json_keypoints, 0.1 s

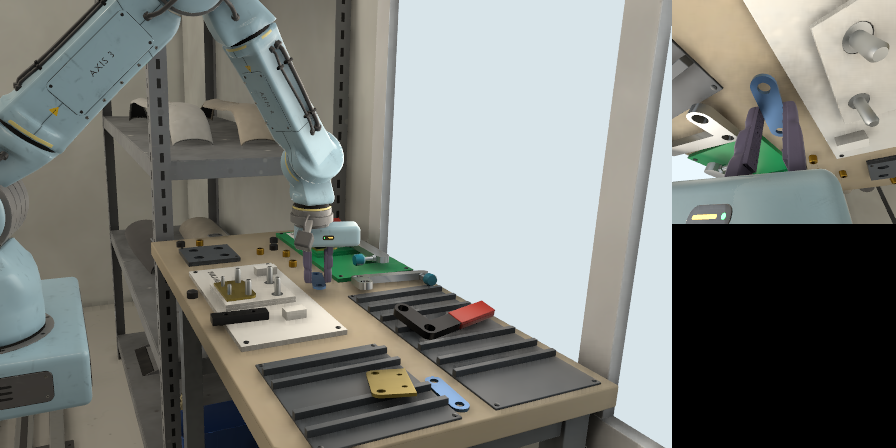R 536 1 25, 2 1 -100, -96 29 -1, 21. Base. Camera 160 -897 352, 41 88 -24, 91 -42 3
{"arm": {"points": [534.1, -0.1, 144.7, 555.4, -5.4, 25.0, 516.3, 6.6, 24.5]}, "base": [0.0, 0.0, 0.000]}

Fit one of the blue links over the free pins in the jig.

{"arm": {"points": [497.7, 0.4, 171.0, 507.7, -0.9, 51.0, 488.1, 3.1, 51.0]}, "base": [0.1, 0.2, 0.000]}
